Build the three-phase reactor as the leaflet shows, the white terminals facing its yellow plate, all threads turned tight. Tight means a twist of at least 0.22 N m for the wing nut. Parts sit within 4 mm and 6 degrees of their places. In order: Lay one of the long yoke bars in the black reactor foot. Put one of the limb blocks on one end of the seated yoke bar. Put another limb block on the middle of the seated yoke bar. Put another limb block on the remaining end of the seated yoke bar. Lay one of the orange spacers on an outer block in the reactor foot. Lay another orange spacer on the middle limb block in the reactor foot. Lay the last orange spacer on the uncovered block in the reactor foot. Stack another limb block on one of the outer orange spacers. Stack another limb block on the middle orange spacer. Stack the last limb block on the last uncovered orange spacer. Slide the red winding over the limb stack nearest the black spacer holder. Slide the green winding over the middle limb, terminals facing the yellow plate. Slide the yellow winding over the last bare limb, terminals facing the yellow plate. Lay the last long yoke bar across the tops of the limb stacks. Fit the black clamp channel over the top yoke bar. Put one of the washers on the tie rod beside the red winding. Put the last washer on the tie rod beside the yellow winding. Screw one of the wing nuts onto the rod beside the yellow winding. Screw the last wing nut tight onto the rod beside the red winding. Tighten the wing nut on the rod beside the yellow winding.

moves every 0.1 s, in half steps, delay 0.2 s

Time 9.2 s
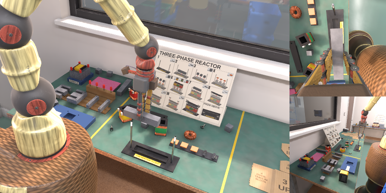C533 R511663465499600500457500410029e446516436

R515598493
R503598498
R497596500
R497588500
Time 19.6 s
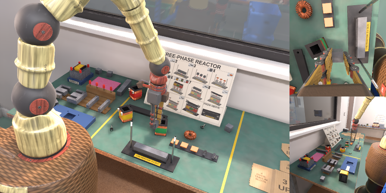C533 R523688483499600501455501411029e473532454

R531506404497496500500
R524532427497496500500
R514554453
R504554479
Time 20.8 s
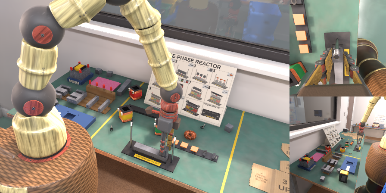C533 R532699456500600500458500409029e484538443

R494506499
R497504500
R499500498
hold
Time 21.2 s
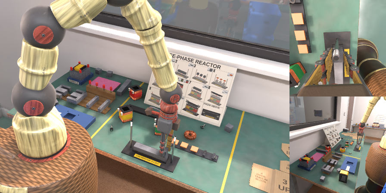C533 R532701456500600500458500409029e485539444

hold
R497498500500500500513
hold
hold
hold
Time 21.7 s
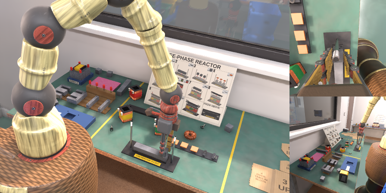C533 R532701456500600500458500409029e485539444

hold
hold
hold
hold
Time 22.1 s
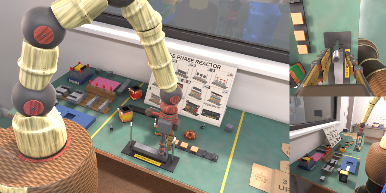C533 R532701457500600500458500409042e485539444

R497482500
R497462500
R499430498499502498500
R497406500499504498500
R501390502499506498500
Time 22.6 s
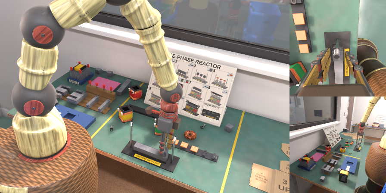C533 R532698457500600500458500409042e483537443

R507392505499506498500
R532408521498508497500
R558434538496510498500
R578474553497512500500
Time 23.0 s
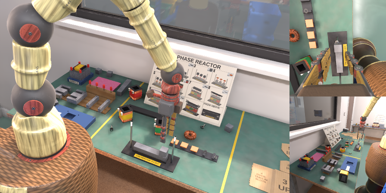C533 R533678457501600499455500411042e469526440

R587508559499510498500
R587526559498510497500
R586528557499508496503
R583528557499508496500
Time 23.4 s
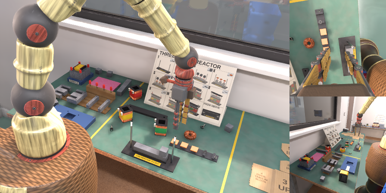C533 R548671467502600497448498415042e475529444

R585528556498508494500
R586528557498510494500
R587530559501510494500
R587530559501508494500
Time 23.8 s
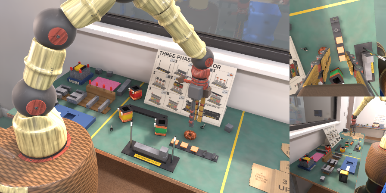C533 R566678479504600494443497418044e489540453

R586530557501508494500
R586530557499508493500
R584530558499508493503
R584530558501508494503
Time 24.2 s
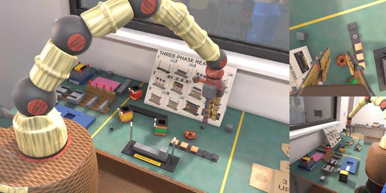C533 R585685491505600493437498422045e502554461

R585528556501510494500
R582528552499508496500
R575526550498508494500
R554526536
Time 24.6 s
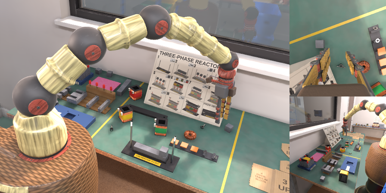C533 R603691503507599491432498427045e513574469

R532522521501502494500
R512512506
hold
R496496498502500499500
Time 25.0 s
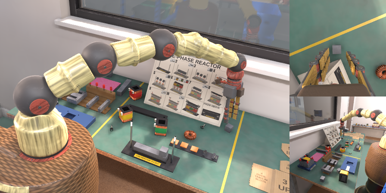C533 R616698511509599489429499429048e520593474

hold
hold
hold
hold
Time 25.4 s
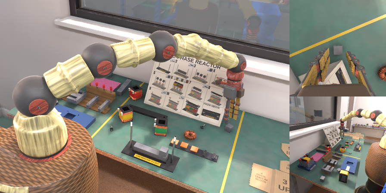C533 R616698511510599490429500429048e520594474

hold
R496494498
R495494497
hold
R496494498
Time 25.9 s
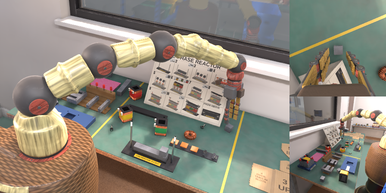C533 R616698511510599490429500429048e520594474

hold
hold
R496506495
R499518493500500500497
R501536492
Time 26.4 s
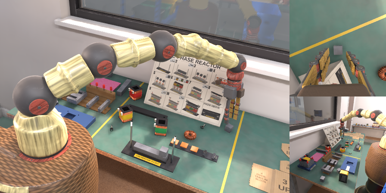C533 R616698511510599490429500429048e520593474

R502546493502498499488
R499542493
R498528494
R498508497
